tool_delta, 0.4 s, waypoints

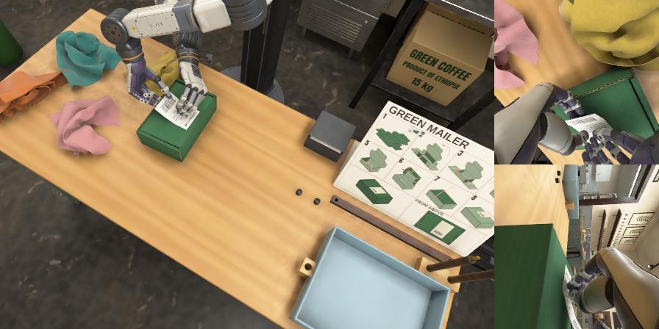R -130 796 549, -42 61 -67, 69 -27 -68, 0, tips 13 39 123, 21 48 125, 4 50 125, -13 51 121, -28 53 109. L -192 774 578, 74 54 -41, 60 -80 5, 25, tips 15 -27 124, 24 -67 125, 6 -67 125, -10 -40 66, -21 -39 60. Base. Camera 884, 6 90 43, 100 -7 0

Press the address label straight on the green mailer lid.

R504498504501501500500t501503499i501502500m500500500r500501500 L500492476500500500501t500500500i500500500m500500499r500500500l500500500 B500500500
